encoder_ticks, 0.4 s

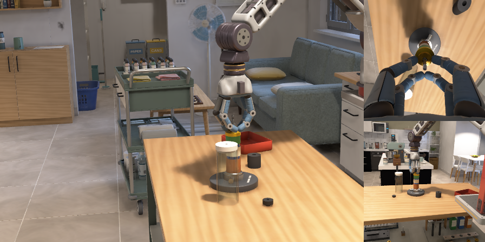R joints -29 49 78 0 52 -163, 790 327 177, 0 0 -100, -98 -20 0, 26, tips 18 -20 146, 18 22 146, -18 7 142, -18 -7 142. Torso joints 536. Camera 1114 1885 572, -11 -97 -23, -99 12 -3
1716,2605,2941,2051,2644,197,26,18,-20,146,18,22,146,-18,7,142,-18,-7,142,536

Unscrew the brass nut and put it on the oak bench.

1723,2618,2913,2051,2663,577,43,18,-29,146,18,33,146,-18,24,145,-18,-24,145,536
